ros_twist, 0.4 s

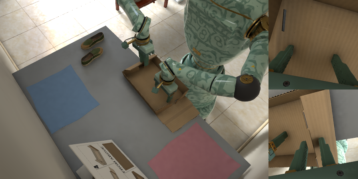R 487 -69 100, 0 19 -98, -3 -98 -19, 24. L 492 94 15, 1 0 -100, -2 -100 0, 80. Base. Camera 941 429 926, -33 -41 -85, -80 60 2

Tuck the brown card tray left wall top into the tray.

right_twist: {linear: {x: -0.001, y: -0.003, z: -0.029}, angular: {x: -0.09, y: 0.01, z: 0.00}}
right_gripper: {position: 0.024}
left_twist: {linear: {x: 0.000, y: 0.000, z: 0.000}, angular: {x: 0.00, y: 0.00, z: 0.00}}
left_gripper: {position: 0.080}
cmd_vel: {linear: {x: 0.000, y: 0.000}, angular: {z: 0.000}}
